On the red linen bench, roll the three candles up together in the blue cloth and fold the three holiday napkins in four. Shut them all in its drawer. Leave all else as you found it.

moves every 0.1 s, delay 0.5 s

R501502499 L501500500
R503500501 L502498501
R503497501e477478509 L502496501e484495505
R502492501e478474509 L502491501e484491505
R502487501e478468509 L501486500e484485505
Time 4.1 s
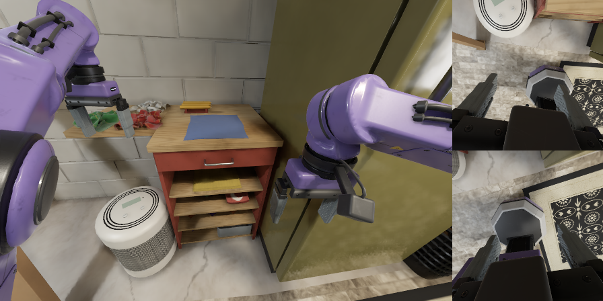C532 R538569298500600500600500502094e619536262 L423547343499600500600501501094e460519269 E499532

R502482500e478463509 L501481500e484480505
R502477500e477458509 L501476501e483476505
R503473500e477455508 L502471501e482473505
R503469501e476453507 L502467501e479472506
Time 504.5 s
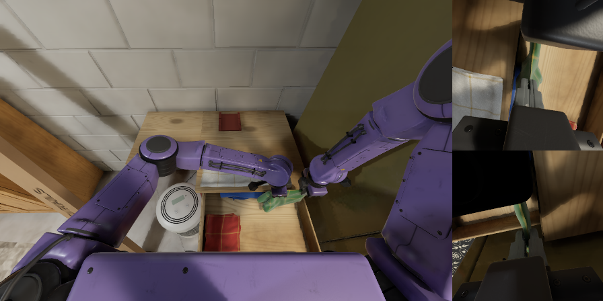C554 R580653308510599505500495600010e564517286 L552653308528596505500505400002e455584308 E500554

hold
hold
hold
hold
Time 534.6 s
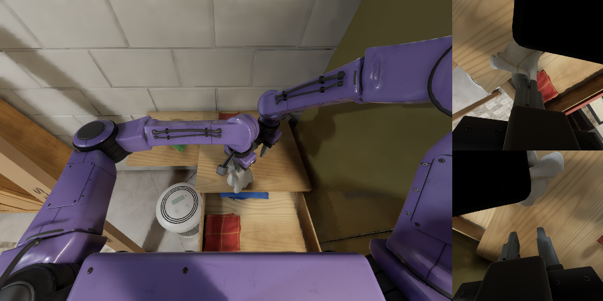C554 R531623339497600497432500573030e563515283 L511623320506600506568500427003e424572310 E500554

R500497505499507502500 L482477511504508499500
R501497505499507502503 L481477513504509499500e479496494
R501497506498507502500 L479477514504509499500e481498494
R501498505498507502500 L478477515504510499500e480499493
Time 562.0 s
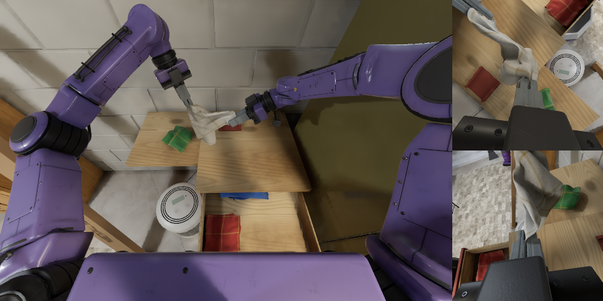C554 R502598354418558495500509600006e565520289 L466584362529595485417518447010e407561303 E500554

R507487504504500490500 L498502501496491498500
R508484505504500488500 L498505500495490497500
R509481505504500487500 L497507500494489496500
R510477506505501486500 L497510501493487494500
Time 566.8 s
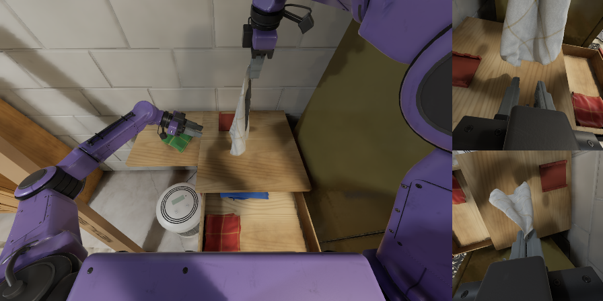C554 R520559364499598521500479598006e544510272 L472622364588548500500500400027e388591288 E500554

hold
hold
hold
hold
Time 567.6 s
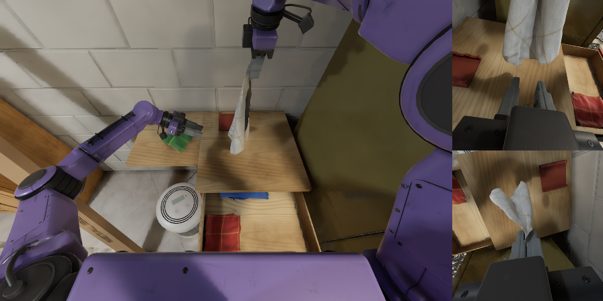C554 R520559364499598521500479598006e544510272 L472622364588548500500500400027e388591288 E500554

hold
hold
hold
hold
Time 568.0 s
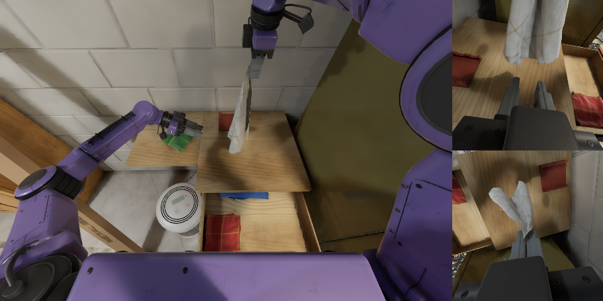C554 R520559364499598521500479598006e544510272 L472622364588548500500500400027e388591288 E500554

hold
hold
hold
hold
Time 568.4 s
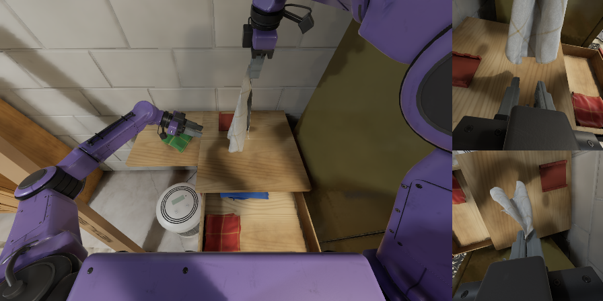C554 R520559364499598521500479598006e544510272 L472622364588548500500500400027e388591288 E500554

hold
hold
hold
hold
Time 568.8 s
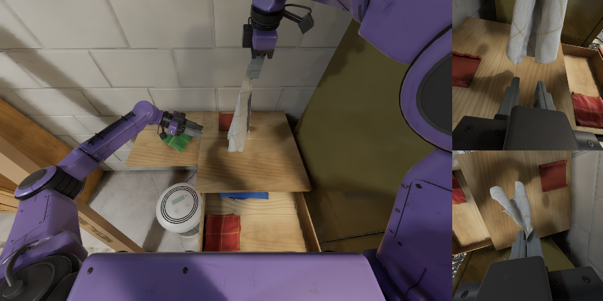C554 R520559364499598521500479598006e544510272 L472622364588548500500500400027e388591288 E500554

hold
hold
hold
hold
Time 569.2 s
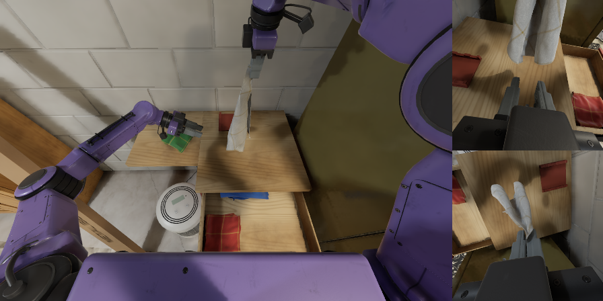C554 R520559364499598521500479598006e544510272 L472622364588548500500500400027e388591288 E500554

hold
hold
hold
hold
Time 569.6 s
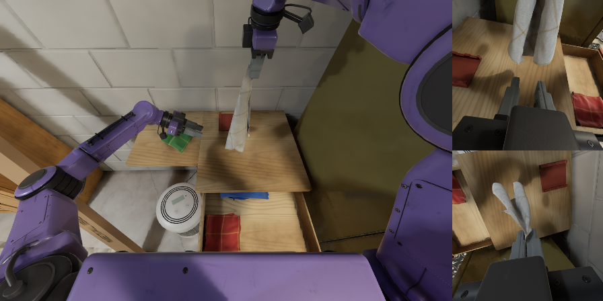C554 R520559364499598521500479598006e544510272 L472622364588548500500500400027e388591288 E500554

hold
hold
hold
hold
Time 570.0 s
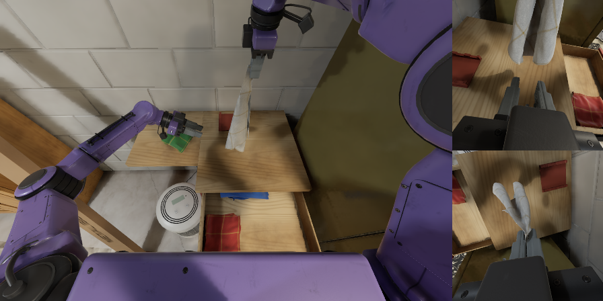C554 R520559364499598521500479598006e544510272 L472622364588548500500500400027e388591288 E500554

hold
hold
hold
hold
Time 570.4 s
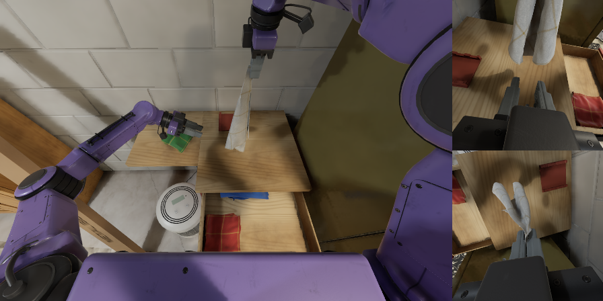C554 R520559364499598521500479598006e544510272 L472622364588548500500500400027e388591288 E500554

hold
hold
hold
hold
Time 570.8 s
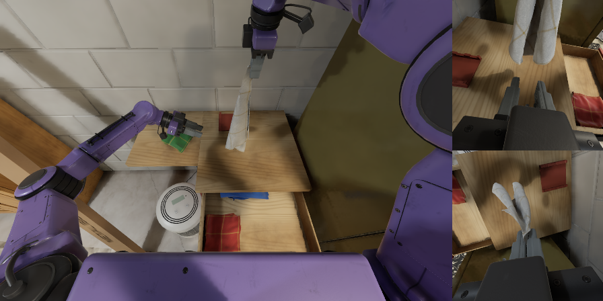C554 R520559364499598521500479598006e544510272 L472622364588548500500500400027e388591288 E500554

hold
hold
hold
hold
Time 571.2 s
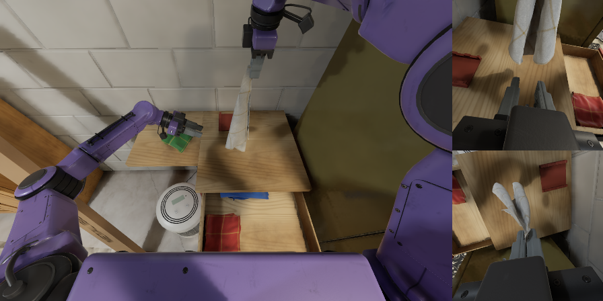C554 R520559364499598521500479598006e544510272 L472622364588548500500500400027e388591288 E500554

hold
hold
hold
hold
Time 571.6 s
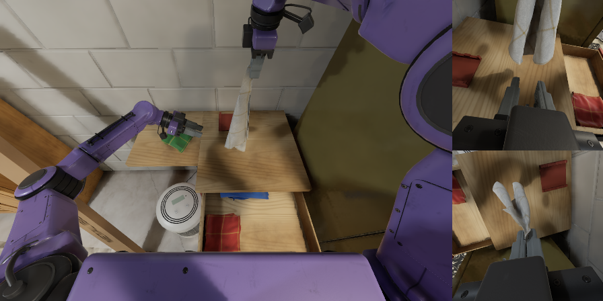C554 R520559364499598521500479598006e544510272 L472622364588548500500500400027e388591288 E500554

hold
hold
hold
hold
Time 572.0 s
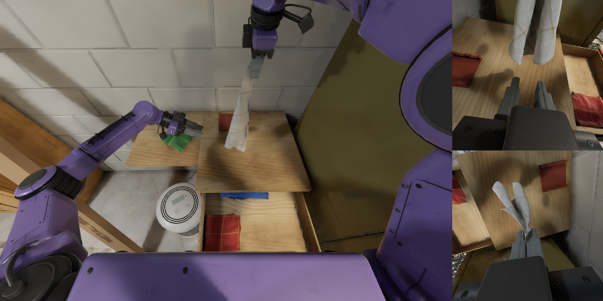C554 R520559364499598521500479598006e544510272 L472622364588548500500500400027e388591288 E500554

hold
hold
hold
hold
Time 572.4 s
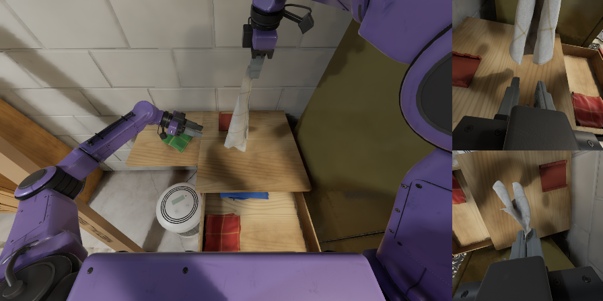C554 R520559364499598521500479598006e544510272 L472622364588548500500500400027e388591288 E500554

hold
hold
hold
hold
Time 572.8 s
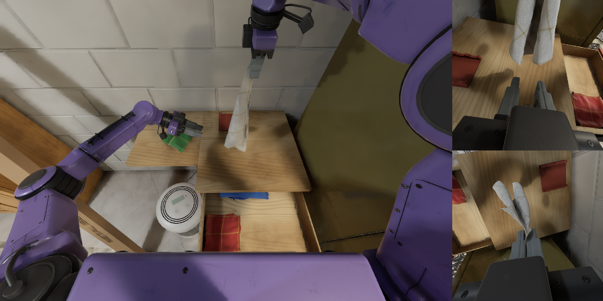C554 R520559364499598521500479598006e544510272 L472622364588548500500500400027e388591288 E500554

hold
hold
hold
hold
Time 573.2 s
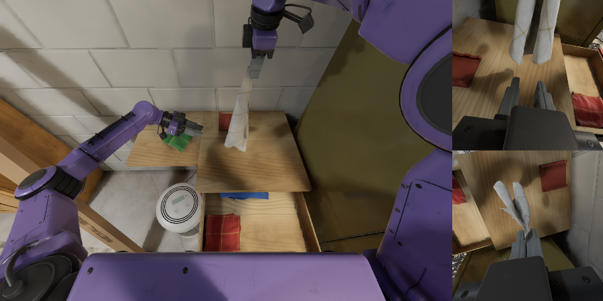C554 R520559364499598521500479598006e544510272 L472622364588548500500500400027e388591288 E500554

hold
hold
hold
hold
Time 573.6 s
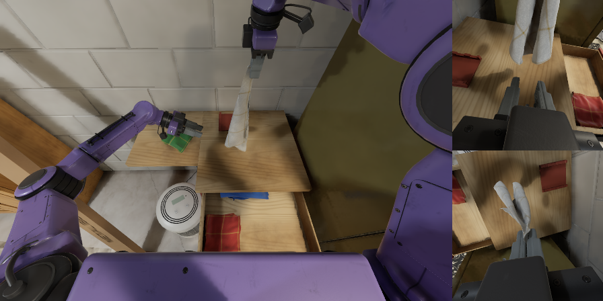C554 R520559364499598521500479598006e544510272 L472622364588548500500500400027e388591288 E500554

hold
hold
hold
hold
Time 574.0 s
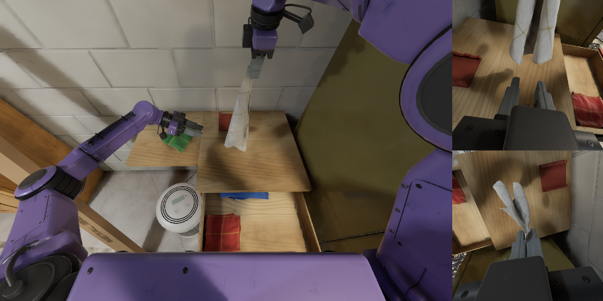C554 R520559364499598521500479598006e544510272 L472622364588548500500500400027e388591288 E500554

hold
hold
hold
hold
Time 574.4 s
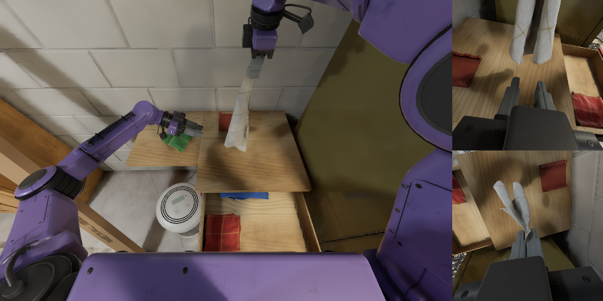C554 R520559364499598521500479598006e544510272 L472622364588548500500500400027e388591288 E500554

hold
hold
hold
hold
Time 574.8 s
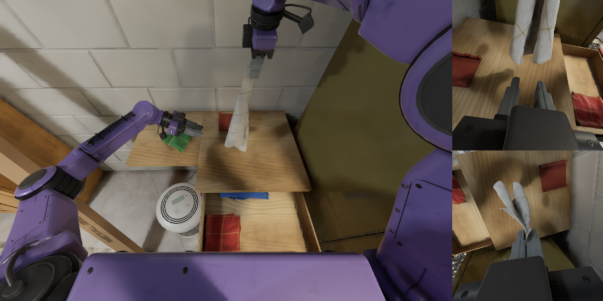C554 R520559364499598521500479598006e544510272 L472622364588548500500500400027e388591288 E500554

hold
hold
hold
hold
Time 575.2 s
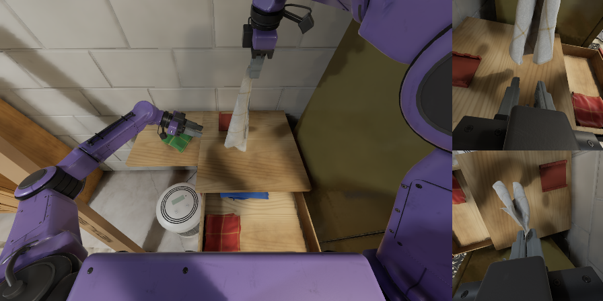C554 R520559364499598521500479598006e544510272 L472622364588548500500500400027e388591288 E500554

hold
hold
hold
hold
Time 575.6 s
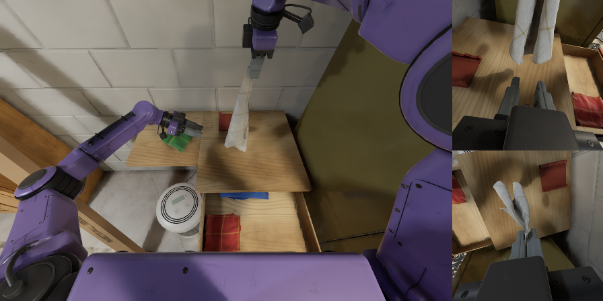C554 R520559364499598521500479598006e544510272 L472622364588548500500500400027e388591288 E500554

hold
hold
hold
hold
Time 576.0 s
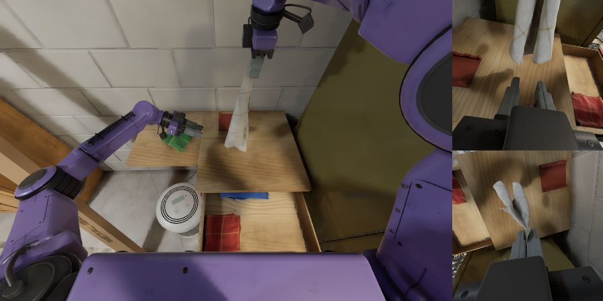C554 R520559364499598521500479598006e544510272 L472622364588548500500500400027e388591288 E500554

hold
hold
hold
hold
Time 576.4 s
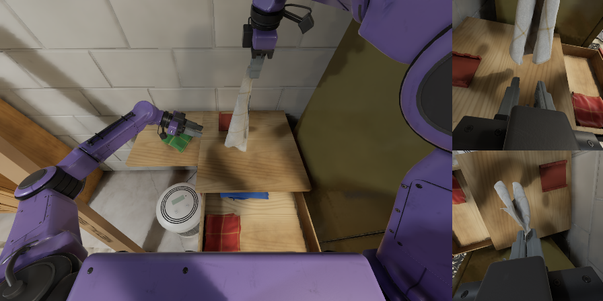C554 R520559364499598521500479598006e544510272 L472622364588548500500500400027e388591288 E500554

hold
hold
hold
hold
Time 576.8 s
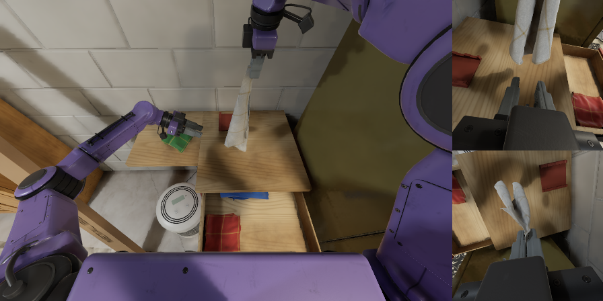C554 R520559364499598521500479598006e544510272 L472622364588548500500500400027e388591288 E500554

hold
hold
hold
hold
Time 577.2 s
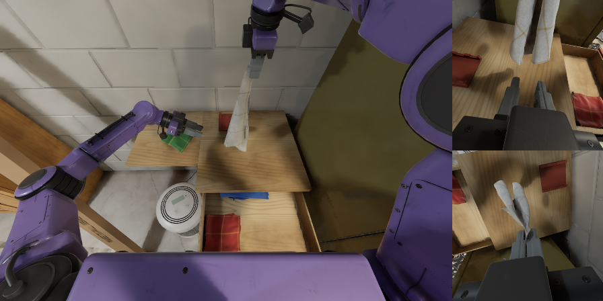C554 R520559364499598521500479598006e544510272 L472622364588548500500500400027e388591288 E500554

hold
hold
hold
hold
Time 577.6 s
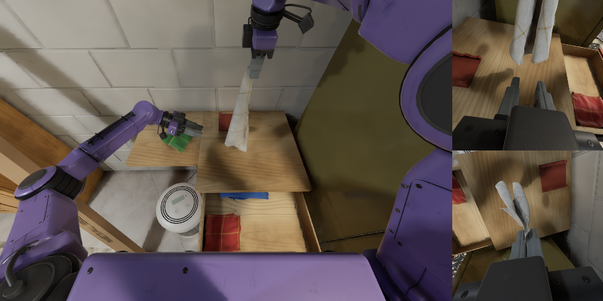C554 R520559364499598521500479598006e544510272 L472622364588548500500500400027e388591288 E500554

hold
hold
hold
hold
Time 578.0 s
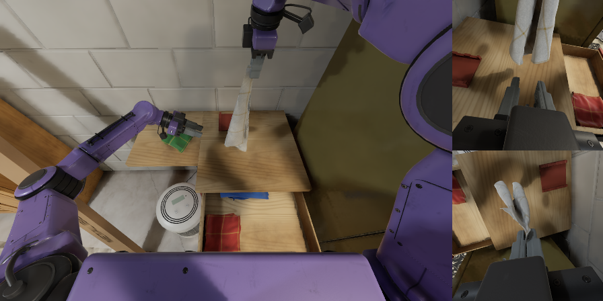C554 R520559364499598521500479598006e544510272 L472622364588548500500500400027e388591288 E500554

hold
hold
hold
hold
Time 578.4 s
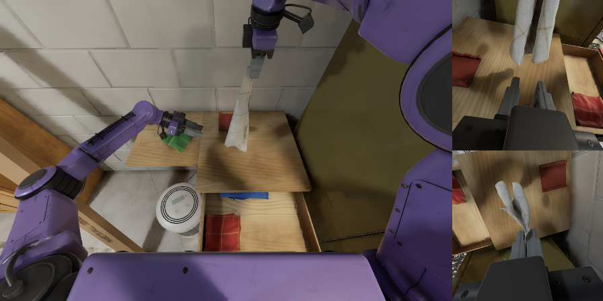C554 R520559364499598521500479598006e544510272 L472622364588548500500500400027e388591288 E500554

hold
hold
hold
hold
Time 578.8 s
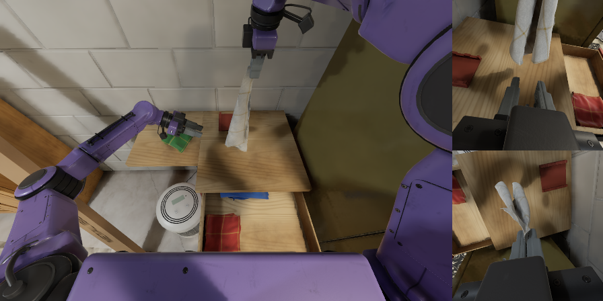C554 R520559364499598521500479598006e544510272 L472622364588548500500500400027e388591288 E500554

hold
hold
hold
hold
